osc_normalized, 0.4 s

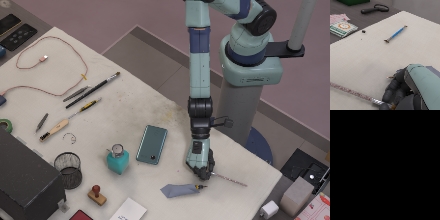R 246 510 0, -36 21 -91, 51 86 0, 0, tips 18 35 106, 19 53 107, 6 43 68, -10 41 60, -22 41 54. Camera 590 1421 1574, -11 -60 -79, -99 12 5

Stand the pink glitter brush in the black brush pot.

[-0.002, -0.003, 0.116, 0.000, 0.000, 0.000, 1.00, 0.000, 0.000, 0.000, 0.000, 0.000, 0.000, 0.000, 0.000, 0.000, 0.000, 0.000, 0.000, 0.000, 0.000, 0.000]
